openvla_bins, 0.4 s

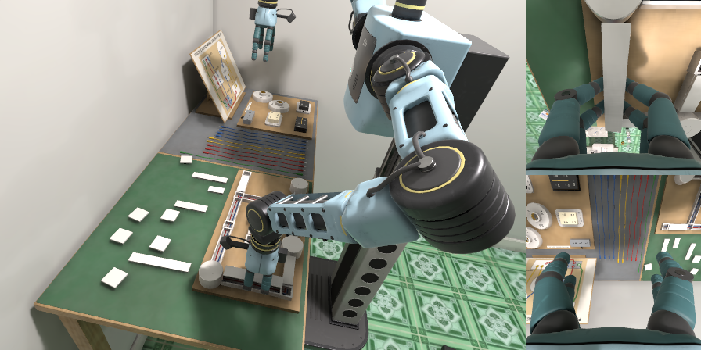R 0 -414 1008, -10 78 61, -15 60 -79, 112, tips 19 -66 131, 19 66 131, -19 66 131, -19 -66 131. L -10 242 692, -10 78 62, 17 -60 78, 10, tips 19 14 130, 19 -12 130, -19 -12 130, -19 13 130. Base. Camera 658, 10 -78 -62

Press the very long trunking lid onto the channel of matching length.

128 128 128 128 128 128 255 128 128 128 128 128 128 128 128 128 128 128 128 127 130 129 128 128 128 45 128 131 128 128 124 129 128 124 129 128 132 129 128 128 128
